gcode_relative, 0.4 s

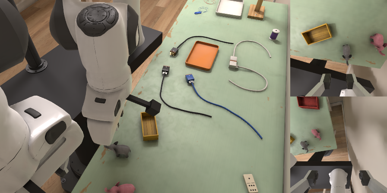R 426 -363 250, 0 0 -100, 0 -100 0, 80. L 379 -124 131, 0 1 -100, 35 -94 -1, 30. Camera 634 -372 610, -37 55 -75, 84 54 -2

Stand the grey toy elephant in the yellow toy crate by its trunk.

T2 G91 G1 X-20.6 Y-38.1 Z-43.7 A0.1 B0.2 C4.9 S29.6
